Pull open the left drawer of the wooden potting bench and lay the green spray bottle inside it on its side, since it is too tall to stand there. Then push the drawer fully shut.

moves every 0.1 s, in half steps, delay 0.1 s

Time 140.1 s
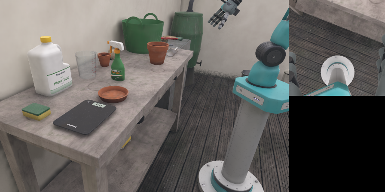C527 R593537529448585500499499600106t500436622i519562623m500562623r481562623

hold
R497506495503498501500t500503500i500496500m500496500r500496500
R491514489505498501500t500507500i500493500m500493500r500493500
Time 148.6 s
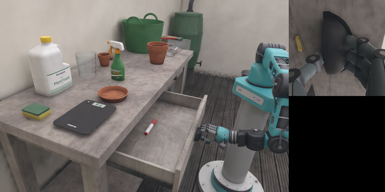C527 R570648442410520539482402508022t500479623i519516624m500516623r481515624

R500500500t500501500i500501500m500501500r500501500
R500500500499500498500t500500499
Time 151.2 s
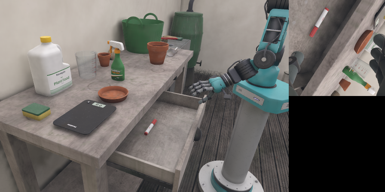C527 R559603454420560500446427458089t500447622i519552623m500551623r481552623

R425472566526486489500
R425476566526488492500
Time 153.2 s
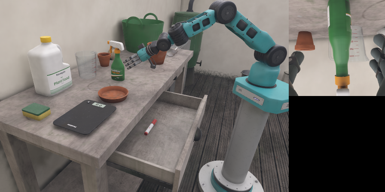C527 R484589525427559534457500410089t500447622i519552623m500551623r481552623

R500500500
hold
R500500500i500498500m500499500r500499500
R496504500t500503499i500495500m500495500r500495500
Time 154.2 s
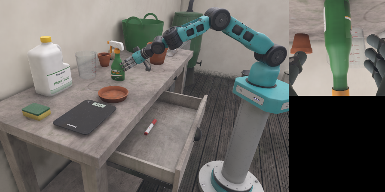C527 R476595527427559534457500410076t500452622i519543623m500543623r481543623

R459534517t500504500i500494500m500494500r500494500
R465528516t500505500i500494500m500494500r500494500
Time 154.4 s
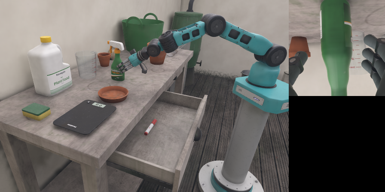C527 R471599529427559534457500410071t500453622i519540623m500539623r481540623

R471522514t500505500i500494500m500495500r500495500
R478516510t500505500i500495500m500495500r500495500
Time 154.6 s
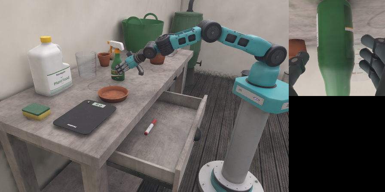C527 R467602530427559534457500410065t500455622i519536623m500536623r481536623

R487512505t500505500i500495500m500495500r500495500
Rt500505500i500495500m500495500r500495500
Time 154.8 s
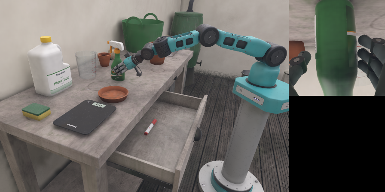C527 R465604532427559534457500410060t500458622i519533623m500533623r481534623

R498502501t500505500i500495500m500495500r500495500
Rt500505500i500495500m500495500r500495500
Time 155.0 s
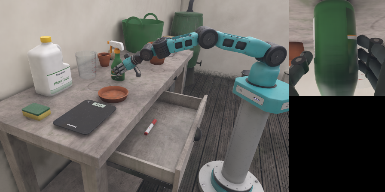C527 R464605532427559534457500410055t500460622i519531623m500531623r481531623

Rt500505500i500495500m500501500r500495500
Rt500505500i500501500r500495500
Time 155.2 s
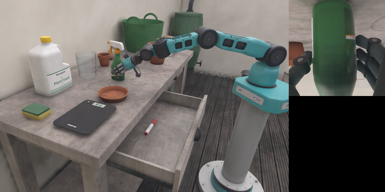C527 R464605532427559534457500410051t500463622i519528623m500529623r481528623

Rt500502500i500499500m500499500r500499500
Rt500513498i500494499m500492499r500495499
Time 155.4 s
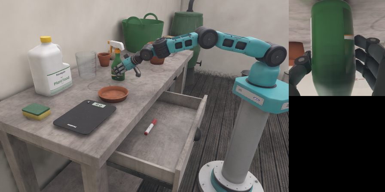C527 R464605532427559534457500410050t500464622i519528623m500529623r481527623

Rt500524495i500488498m500487498r500488498
Rt500529492i500485497m500485497r500484496
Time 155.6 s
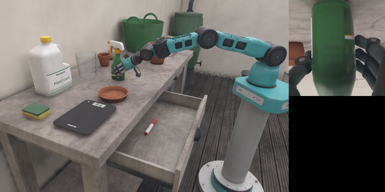C527 R464605532427559534457500410047t500465622i519527623m500528623r481527623

hold
Rt500529491i500483496m500484496r500483496
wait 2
R502490499
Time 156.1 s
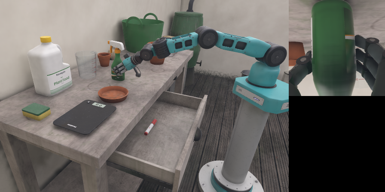C527 R464605532427559534457499410045t500467621i519526623m500527623r481526623

R505478497
R509458492498500501500
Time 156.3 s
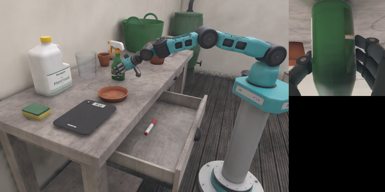C527 R464605532427559534457500410045t500467622i519526623m500527623r481526623

R517444486496500500500
R532434475487502501500
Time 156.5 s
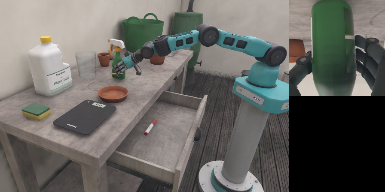C527 R465601531427559534457499410045t500467622i519526623m500527623r481526623

R544436465478504501500
R555446455471506503500
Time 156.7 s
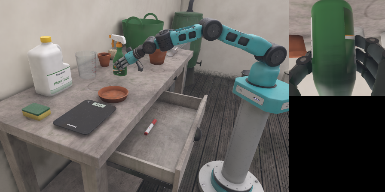C527 R469594528427561531457495410045t500467622i519526623m500527623r481526623

R563460445464506502500
R569468439457508502500
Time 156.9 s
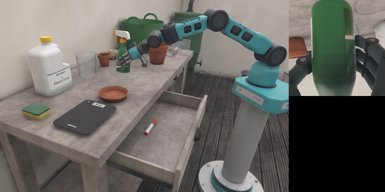C527 R474588524427563526455485412045t500467622i519526623m500526623r481526623

R571474436453508502500
R574484432452508500500
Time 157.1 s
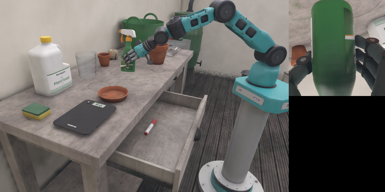C527 R482585517427566518453470417045t500467622i519526623m500526623r481526623

R576490431453508499500
R575496429453508499500
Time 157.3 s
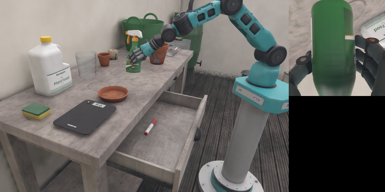C527 R490583509427568507451455425045t500467622i519526623m500526623r481526623

R574502432454510497500
R574512432455510494500
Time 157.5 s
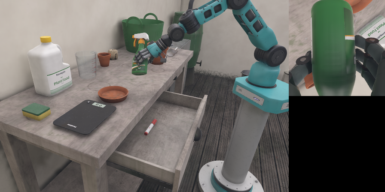C527 R499583501427569497448443436045t500467622i519526623m500526623r481526623

R571518431458510492500
R570526434462510490500
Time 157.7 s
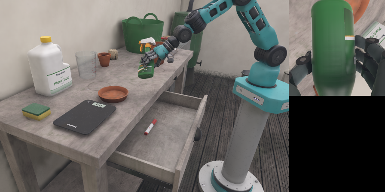C527 R507584493429569488445434449045t500467622i519526623m500526623r481525623

R569534435462508487500
R565544437464508486500
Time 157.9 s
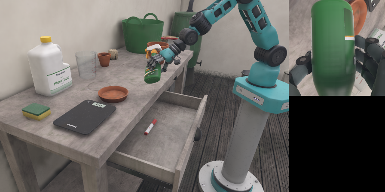C527 R515587485430569480440429462045t500467622i519526623m500526623r481525623

R563550441466508485500
R560554444467508482500
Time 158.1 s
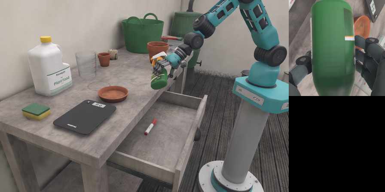C527 R522592478433569472436428474045t500466621i519526623m500526623r481525623

R555554447469508483500
R549560453474506483500
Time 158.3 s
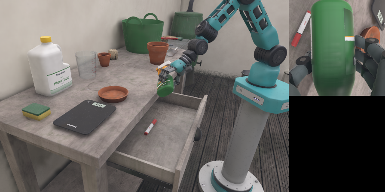C527 R529598472437569465430430486045t500466621i519526623m500526623r481525623

R541564460476506482500
R530560471479506484500
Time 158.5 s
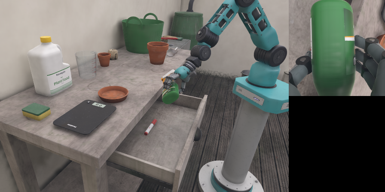C527 R534605466440569459426433496045t500466621i519526623m500526623r481525623

R517552481484504488500
R508540493492502493500
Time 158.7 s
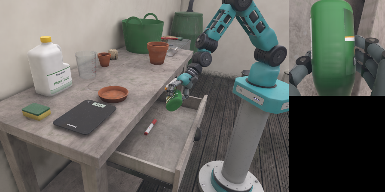C527 R538612462444569455422438503045t500466621i519526623m500526623r481525623

R502524499495500496500
R500510500
